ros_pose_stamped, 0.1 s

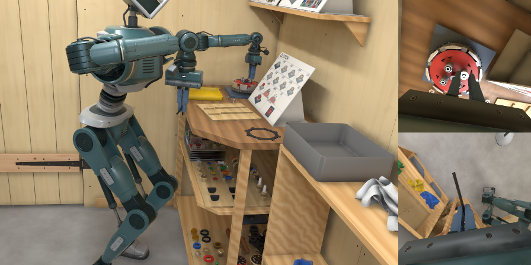R 382 -356 1027, 0 0 -100, -99 -13 0, 4. L 435 644 946, 0 -1 -100, 56 -83 1, 19. Base. Camera 758 -1472 1388, -25 90 -35, 95 30 7
right_pose: {position: {x: 0.3818, y: -0.3561, z: 1.0267}, orientation: {x: 0.752, y: -0.659, z: 0.001, w: 0.002}}
right_gripper: {position: 0.0040}
left_pose: {position: {x: 0.4348, y: 0.6435, z: 0.9464}, orientation: {x: 0.955, y: 0.295, z: -0.001, w: 0.004}}
left_gripper: {position: 0.0185}
base: {forward: 0.0000, left: 0.0000, turn_left: 0.000}

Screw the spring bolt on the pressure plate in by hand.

right_pose: {position: {x: 0.3816, y: -0.3561, z: 1.0268}, orientation: {x: 0.752, y: -0.659, z: 0.001, w: 0.002}}
right_gripper: {position: 0.0005}
left_pose: {position: {x: 0.4347, y: 0.6437, z: 0.9521}, orientation: {x: 0.955, y: 0.296, z: 0.000, w: 0.005}}
base: {forward: -0.0001, left: 0.0000, turn_left: 0.001}
